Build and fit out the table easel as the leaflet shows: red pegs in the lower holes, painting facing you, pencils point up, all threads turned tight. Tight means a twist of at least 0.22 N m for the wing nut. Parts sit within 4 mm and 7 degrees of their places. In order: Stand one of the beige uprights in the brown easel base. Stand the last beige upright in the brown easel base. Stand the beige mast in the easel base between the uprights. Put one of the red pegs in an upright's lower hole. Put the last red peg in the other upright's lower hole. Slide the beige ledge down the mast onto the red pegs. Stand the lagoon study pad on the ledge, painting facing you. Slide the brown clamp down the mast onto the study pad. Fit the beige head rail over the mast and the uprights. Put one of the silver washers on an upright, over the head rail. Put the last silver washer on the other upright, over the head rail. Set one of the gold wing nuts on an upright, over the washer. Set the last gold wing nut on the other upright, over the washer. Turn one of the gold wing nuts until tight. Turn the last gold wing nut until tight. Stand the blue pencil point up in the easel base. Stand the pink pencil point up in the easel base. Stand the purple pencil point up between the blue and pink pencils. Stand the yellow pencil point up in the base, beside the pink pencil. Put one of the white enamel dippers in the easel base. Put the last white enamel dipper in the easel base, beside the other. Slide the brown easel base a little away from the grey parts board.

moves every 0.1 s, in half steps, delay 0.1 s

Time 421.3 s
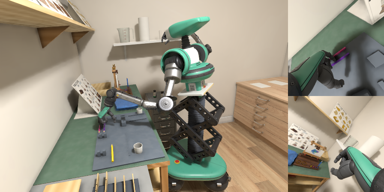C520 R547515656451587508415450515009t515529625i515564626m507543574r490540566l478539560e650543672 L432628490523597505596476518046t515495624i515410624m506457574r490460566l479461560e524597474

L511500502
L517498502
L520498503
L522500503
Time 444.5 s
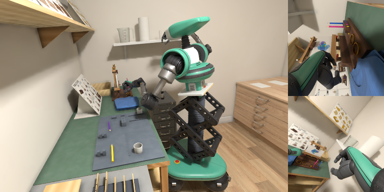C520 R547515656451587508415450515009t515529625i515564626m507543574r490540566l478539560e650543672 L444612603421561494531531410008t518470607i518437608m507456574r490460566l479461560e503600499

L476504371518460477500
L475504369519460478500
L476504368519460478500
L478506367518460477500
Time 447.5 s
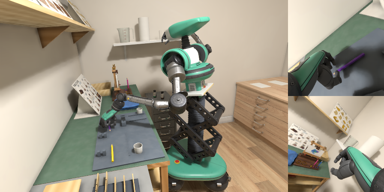C520 R547515656451587508415450515009t515529625i515564626m507543574r490540566l478539560e650543672 L434630481497600500597503526010t518471607i518436608m507456574r490460566l479461560e541591463

L503510500
L503512500
L501510502
L500510500501498502500
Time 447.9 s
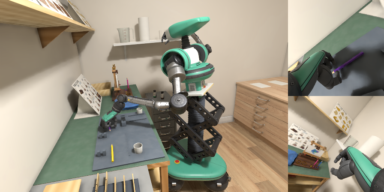C520 R547515656451587508415450515009t515529625i515564626m507543574r490540566l478539560e650543672 L435632481497600500597503526010t518471607i518436608m507456574r490460566l479461560e542591464

L500510500
L500510500
L500506500
L500506500
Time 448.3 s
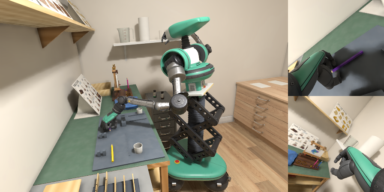C520 R547515656451587508415450515009t515529625i515564626m507543574r490540566l478539560e650543672 L435635481496600500596504526010t518471607i518436608m507456574r490460566l479461560e542592464

L500506500
L500506500
L500500500
hold
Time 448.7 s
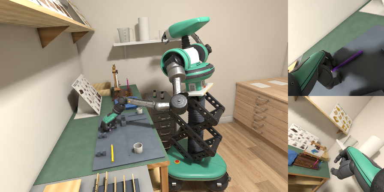C520 R547515656451586508415450515009t515529625i515564626m507543574r490540566l478539560e650543672 L435635482496600500596504526010t518471606i518436608m507456574r490460566l479461560e542592465

hold
hold
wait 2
Lt500495500i501505500
hold
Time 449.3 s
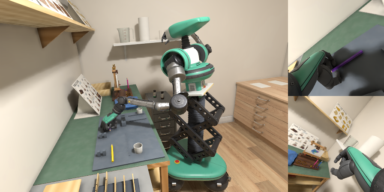C520 R547515656451587508415450515009t515529625i515564626m507543574r490540566l478539560e650543672 L435635482496600500596504526009t518471606i518436608m507456574r490460566l479461560e542592465

Li501505500
Lt500498500i500505500
Li500505500
Lt500498500i500505500
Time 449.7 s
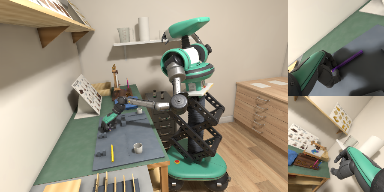C520 R547515656451587508415450515009t515529625i515564626m507543574r490540566l478539560e650543672 L435635482496600500596504526001t518466607i519443608m507456574r490460566l479461560e542592465

Lt500501499i500501499
Lt500498498i500502498m500500499r500500499l500500499
Li500503498m500500497r500500497l500500498
Lt500496499l501500497
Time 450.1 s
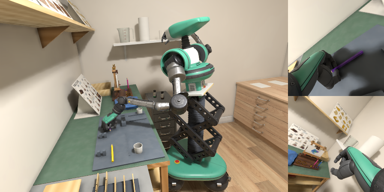C520 R547515656451587508415450515009t515529625i515564626m507543574r490540566l478539560e650543672 L435635482496600500596504526000t518465605i519445607m507456573r490460564l479461559e542592465

L500496500i500503499m500500497r500500497
L500490500m500500497r500499497l501499498
L500480500t501497499i501504499m500500497l500499498
L500470500t501496498i501505498m500500497r500499498
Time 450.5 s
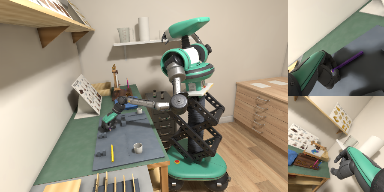C520 R547515656451587508415450515009t515529625i515564626m507543574r490540566l478539560e650543672 L435633482496600500596504527000t518465606i519445608m507456569r490459561l479460555e542592464

L500462500t500495498i501506497m500500497r500499498l500499498
L500460500t500494498i501506497m500500497r500499497l500499498
L500466500t500493497m500500497l500499498
L500474500m500499498r500499498l500499498
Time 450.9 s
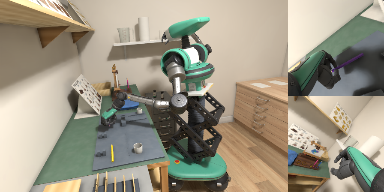C520 R547515656451587508415450515009t515529625i515564626m507543574r490540566l478539560e650543672 L435626482496600500596504526000t518464606i519446608m507456565r490458558l478459553e541591463

L500482500i501507496m500499498r499499498l500499498
hold
hold
hold
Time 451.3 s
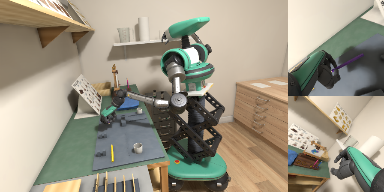C520 R547515656451587508415450515009t515529625i515564626m507543574r490540566l478539560e650543672 L435624482496600500596504526000t518464606i519446608m507455563r489457556l478458551e541590463

Ll501501501
hold
hold
Ll501501501
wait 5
L496490511503504500500
L492478526504506502500
L486462545508510504500
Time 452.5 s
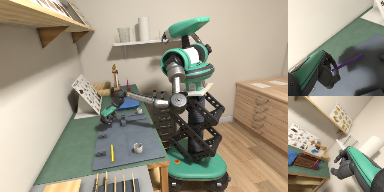C520 R547515656451587508415450515009t515529625i515564626m507543574r490540566l478539560e650543672 L434623483496600501597504525000t518464606i519446609m507455563r489457556l479460552e540590463

L484452562512512506500
L481436582515518506500e463492500
L481426599518522507500e453486500
L487420610518526507500e448484501
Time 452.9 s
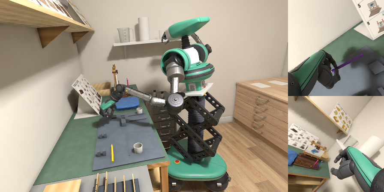C520 R547515656451587508415450515009t515529625i515564626m507543574r490540566l478539560e650543672 L430612497492599510599506516000t518464606i519446609m507455563r489457556l479460552e532588463

L491422612518528507500
L498426614519532506500
L503428615519536506500
L513432618516540505500
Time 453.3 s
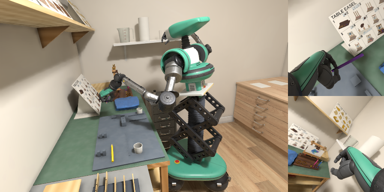C520 R547515656451587508415450515009t515529625i515564626m507543574r490540566l478539560e650543672 L429597520492597523599510496000t518464606i519446609m507455563r489457556l479460552e521585464

L517436620515544506500
L521442622515548506500e446464505
L525448624516554508500e446458508
L528454624515558514500
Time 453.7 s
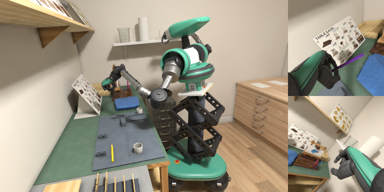C520 R547515656451587508415450515009t515529625i515564626m507543574r490540566l478539560e650543672 L432584545496594534593516467000t518464606i519446609m507455563r489457556l479460552e510578466

L529460626515562516500
L529468623513562520500
L526474618515558524500
L526480618516558528500e448506554
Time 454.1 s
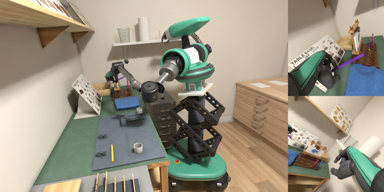C520 R547515656451587508415450515009t515529625i515564626m507543574r490540566l478539560e650543672 L438577570502591541569529434000t518464606i519446609m507455563r489457556l479460552e499568469

L527480627516560535500e449550585
L530480634517562540500
L533480638518560544500
L537484637519554548500
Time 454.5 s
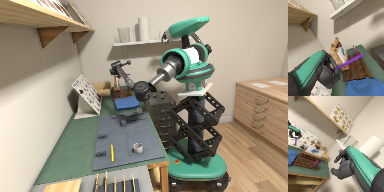C520 R547515656451587509415450515009t515529625i515564626m507543574r490540566l478539560e650543672 L443573592499588548534545418000t518464606i519446609m507455563r489457556l479460552e491575483

L539484636518550551500
L539486636518546554500
L540488635518542554500
L540494635517538557500
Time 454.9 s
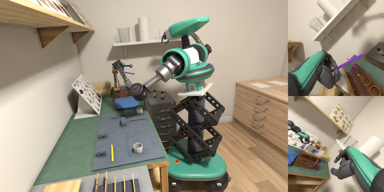C520 R547515656451587509415450515009t515529625i515564626m507543574r490540566l478539560e650543672 L450569622488579560481558421000t518464606i519446609m507455563r489457556l479460552e484584512

L540498635518534561500
L539506636517528567500
L534516637517522570500
L524532632517516572500
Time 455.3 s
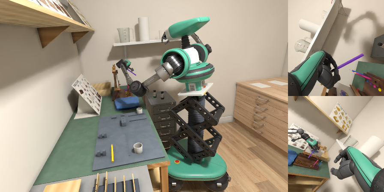C520 R547515656451587509415450515009t515529625i515564626m507543574r490540566l478539560e650543672 L456569646475566571446551433000t518464606i519446609m507455563r489457556l479460552e484584529

L512548626516508575500
L496566608514496572500
L482582586512488566500
L471586554508482554500
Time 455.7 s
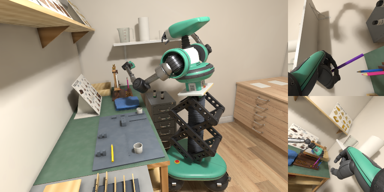C520 R547515656451587508415450515009t515529625i515564626m507543574r490540566l478539560e650543672 L457576671453541578423523441000t518464606i519446609m507455563r489457556l479460552e489584546

L470582530507480542500
L476564511506484528500
L482550503505488516500
L490528500502492509500
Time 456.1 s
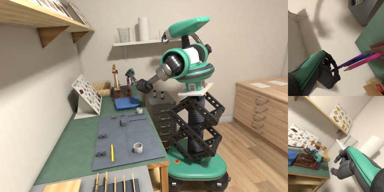C520 R547515656451587508415450515009t515529625i515564626m507543574r490540566l478539560e650543672 L450592678434520572427503432000t518464606i519446609m507455563r489457556l479460552e495589551

hold
hold
hold
L500500500
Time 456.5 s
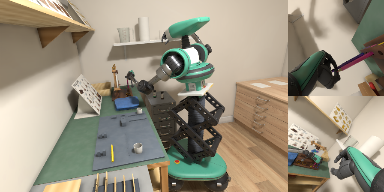C520 R547515656451587508415450515009t515529625i515564626m507543574r490540566l478539560e650543672 L449595678431518570429501430000t518464606i519446609m507455563r489457556l479460552e496590551

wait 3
L500500500
L499504498
L498506497
L498508497499500498500
L498508497
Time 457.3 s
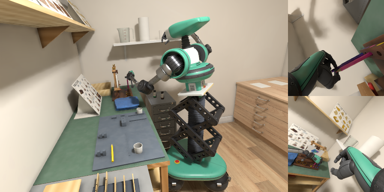C520 R547515656451587508415450515009t515529625i515564626m507543574r490540566l478539560e650543672 L449595678431518570429501430000t518464606i519446609m507455563r489457556l479460552e496590551

L499506498500500497500
L499506498
L500504500
L500506500
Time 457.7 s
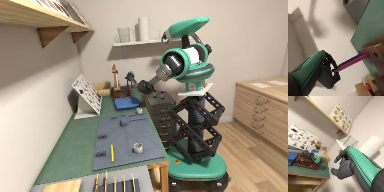C520 R547515656451587508415450515009t515529625i515564626m507543574r490540566l478539560e650543672 L448597678432519570429502430000t518464606i519446609m507455563r489457556l479460552e496590551

L500506500
L500508500
L500510500
L502512499
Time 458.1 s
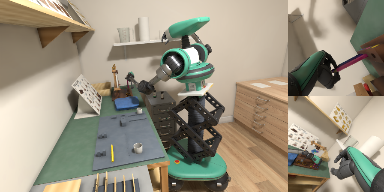C520 R547515656451587508415450515009t515529625i515564626m507543574r490540566l478539560e650543672 L448599678432519570429502430000t518464606i519446609m507455563r489457556l479460552e497591551

L502512499
L502512499
L500512500
L500512500
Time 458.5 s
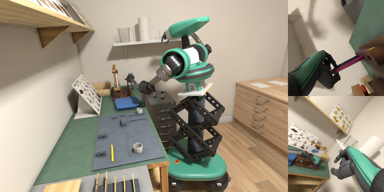C520 R547515656451587508415450515009t515529625i515564626m507543574r490540566l478539560e650543672 L448601678431519570429502430000t518464606i519446609m507455563r489457556l479460552e498591551

L500510500
L500510500
L500510500
L500508500
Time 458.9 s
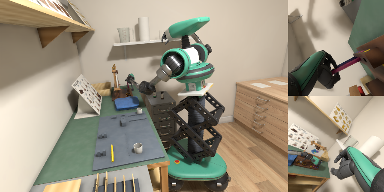C520 R547515656451587508415450515009t515529625i515564626m507543574r490540566l478539560e650543672 L448604678431519570429502430000t518464606i519446609m507455563r489457556l479460552e499592552

hold
hold
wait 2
Lt500496498i501505497l500501501
Lt500499499i500501499l500500501
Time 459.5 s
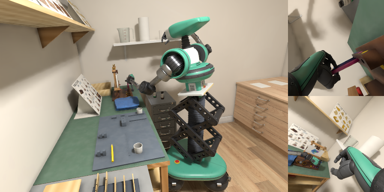C520 R547515656451587508415450515009t515529625i515564626m507543574r490540566l478539560e650543672 L448604678431519570429502430000t518464606i519446609m507455563r489457556l479460553e499592552

Lt500501500i500499500l500499500
Lt500502500i500498500l500499500
Lt500502500i500498500
Lt500504500i499496500m500500501r500501501l501501501
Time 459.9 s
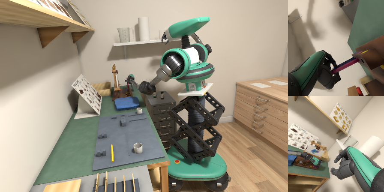C520 R547515656451587508415450515009t515529625i515564626m507543574r490540566l478539560e650543672 L448604678431519570429502430001t517466606i519444609m507455563r489457556l478459553e499592552

Lt500506500i499492499m500501505r501502503l501502503
Lt500503500m499500506r500501503l501501504
Lm499500506r500501506
Li500499500m500500506r500501505l501500503
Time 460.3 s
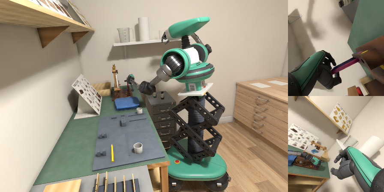C520 R547515656451587508415450515009t515529625i515564626m507543574r490540566l478539560e650543672 L448604678431519570429502430009t517470606i518436608m506455569r490459560l478461556e499592552

L502494499m500500502r500501505
L500480497505500496500m500500502r500500502l500500502
L501460494510500490500m500500502r500500502
L501438492515500484500m500501503l500500501e486498485
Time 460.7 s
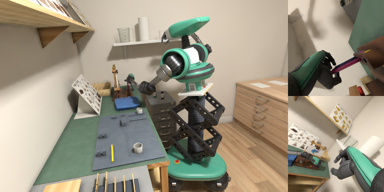C520 R547515656451587508415450515009t515529625i515564626m507543574r490540566l478539560e650543672 L448601677432519571429506430009t518470606i518436608m506456572r490460565l478461559e499592551

L499416486520500477500
L495392474526500471500
L492378459531500464500
L484376442533502463500
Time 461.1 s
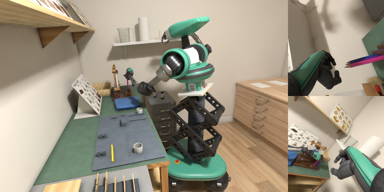C520 R547515656451587508415450515009t515529625i515564626m507543574r490540566l478539560e650543672 L448584674435519574431527432008t518470606i518436608m506457574r490460566l478461559e496592548

L480384430531502462500
L475394416528504464500
L469406406525504466500e482502439
L466420393521504472500
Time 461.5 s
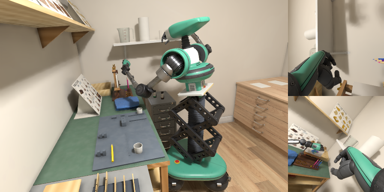C520 R547515656451587508415450515009t515529625i515564626m507543574r490540566l478539560e650543672 L444561659442519579441557442008t518470606i518436608m506457574r490460566l478461559e493593539

L462432386518502474500
L463446380514502475500
L464454375510502477500
L466462371507502482500
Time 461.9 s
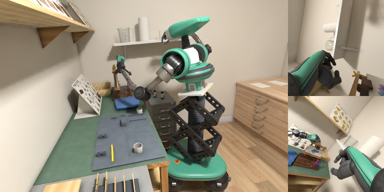C520 R547515656451587508415450515009t515529625i515564626m507543574r490540566l478539560e650543672 L437547633447520582453574452008t518470606i518436608m506457574r490460566l478461559e491593520

L469472368502500483500e503494408
L474482368498498484500e508488400
L477488365494496485500e514482395
L481494364490496487500e521478394
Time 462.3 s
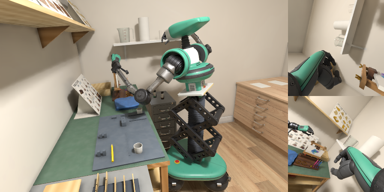C520 R547515656451587508415450515009t515529625i515564626m507543574r490540566l478539560e650543672 L433543610449525582461578452008t518470606i518436608m506457574r490460566l478461559e491592506

L486500364485494486500
L491508364481492484500
L494512365475490484500
L496516368473486480500
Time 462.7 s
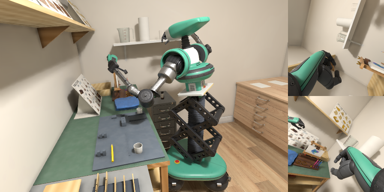C520 R547515656451587508415450515009t515529625i515564626m507543574r490540566l478539560e650543672 L431545579448541575473575440008t518470606i518436608m506457574r490460566l478461559e500586480

L498520370469482478500
L499526371466480475500
L498530370467476472500
L496534371467470470500
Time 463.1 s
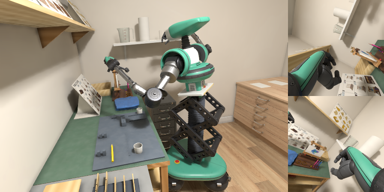C520 R547515656451587508415450515009t515529625i515564626m507543574r490540566l478539560e650543672 L431550553448563558493564424008t518470606i518436608m506457574r490460566l478461559e510581468

L494540372468464467500
L494544375469460466500
L492550376473456463500
L489556378475452464500
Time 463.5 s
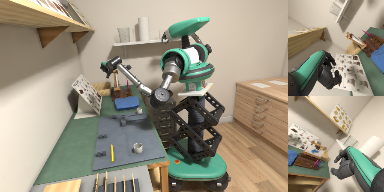C520 R547515656451587508415450515009t515529625i515564626m507543574r490540566l478539560e650543672 L431558530452581534523549416008t518470606i518436608m506457574r490460566l478461559e516580464

L489562378479450466500e536494481
L490566380482446469500
L492570382484446472500
L494574385486444475500
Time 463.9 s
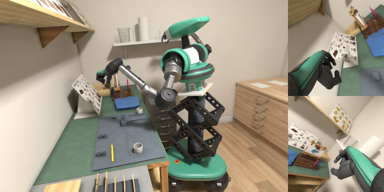C520 R547515656451587508415450515009t515529625i515564626m507543574r490540566l478539560e650543672 L430572503467594507564528428008t518470606i518436608m506457574r490460566l478461559e525580460

L497578385488446477500
L501582387488446481500
L505584389488448484500
L510586390489448486500
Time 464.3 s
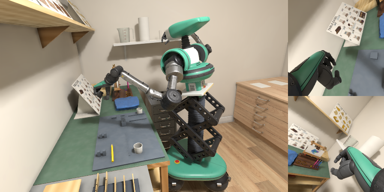C520 R547515656451587508415450515009t515529625i515564626m507543574r490540566l478539560e650543672 L430588481480598491588513455008t518470606i518436608m506457574r490460566l478461559e532583460

L515588389489450488500e543510498
L520590393488454491500
L526590394487456492500
L531588397486458495500
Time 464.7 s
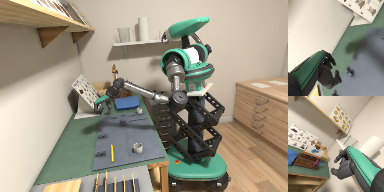C520 R547515656451587508415450515009t515529625i515564626m507543574r490540566l478539560e650543672 L434605459492598480599505485008t518470606i518436608m506457574r490460566l478461559e541586460

L536588398485460496500
L539584406486466498500
L536572421488472497500
L523544453
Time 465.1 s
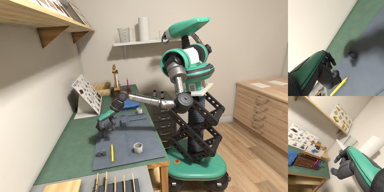C520 R547515656451587508415450515009t515529625i515564626m507543574r490540566l478539560e650543672 L442620441500596471600503509008t518470606i518436608m506457574r490460566l478461559e548590463

L510518483
hold
hold
L512518479496492501500
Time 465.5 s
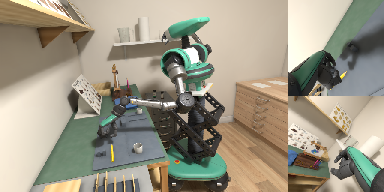C520 R547515656451587508415450515009t515529625i515564626m507543574r490540566l478539560e650543672 L443622439501595470599503511008t518470606i518436608m506457574r490460566l478461559e549590463

L521536462493484500500
L525540459494484499500
L517526472494490499500
L509512486
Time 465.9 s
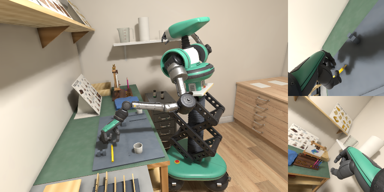C520 R547515656451587508415450515009t515529625i515564626m507543574r490540566l478539560e650543672 L447628432504594467598503519008t518470606i518436608m506457574r490460566l478461559e551592465

hold
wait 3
L500502500t500501500i500499500
L500506500
L501510502500500503500
